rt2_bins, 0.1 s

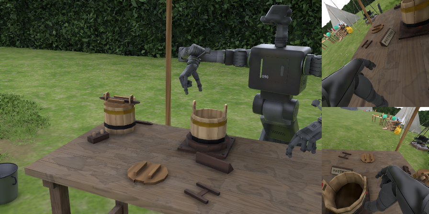R 519 -235 256, 10 41 -91, 97 -25 -1, 51, tips 15 2 124, 15 92 126, 6 43 74, -10 40 66, -21 39 60. L 573 306 107, -5 -10 -99, -80 60 -2, 96, tips 15 10 124, 23 -103 125, 6 -103 125, -10 -41 66, -21 -39 59. Base. Camera 1756 549 638, -74 -60 -31, -63 78 0

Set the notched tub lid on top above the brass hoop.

0 127 129 129 128 128 128 121 128 128 128 128 128 128 128 128 128 128 128 128 128 128 128 127 129 128 128 128 128 0 128 128 128 128 128 128 128 128 128 128 128 128 128 128 128 131 126 126
